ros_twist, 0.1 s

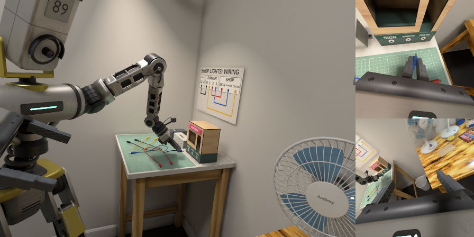R 370 -135 1090, 55 71 -43, 64 -69 -32, 110. L 299 567 873, 65 33 -69, 45 -89 0, 11. Base. Camera 704 -347 1256, -41 88 -21, 89 44 9

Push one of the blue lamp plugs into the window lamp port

right_twist: {linear: {x: 0.000, y: 0.000, z: 0.000}, angular: {x: 0.00, y: 0.00, z: 0.00}}
right_gripper: {position: 0.110}
left_twist: {linear: {x: 0.044, y: 0.042, z: -0.022}, angular: {x: 0.00, y: 0.01, z: 0.70}}
left_gripper: {position: 0.000}
cmd_vel: {linear: {x: 0.000, y: 0.000}, angular: {z: 0.00}}
